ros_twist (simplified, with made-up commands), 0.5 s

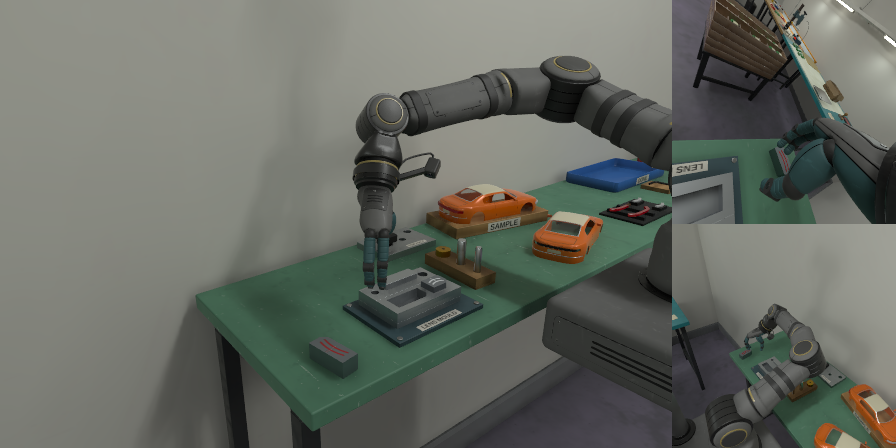R 324 355 108, 0 0 -100, -67 75 0, 44, tips 13 11 104, 20 68 105, 5 68 105. Base. Camera -155 762 413, 77 -54 -35, -58 -81 -2

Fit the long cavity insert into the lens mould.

twist: {linear: {x: -0.014, y: 0.135, z: -0.074}, angular: {x: -0.01, y: 0.01, z: -0.85}}
gripper: {position: 0.044}
thumb: {thumb_x: 0.000, thumb_y: 0.000, thumb_z: 0.000}
index: {index_x: 0.000, index_y: 0.000, index_z: 0.000}
middle: {middle_x: 0.000, middle_y: 0.000, middle_z: 0.000}
cmd_vel: {linear: {x: 0.000, y: 0.000}, angular: {z: 0.000}}
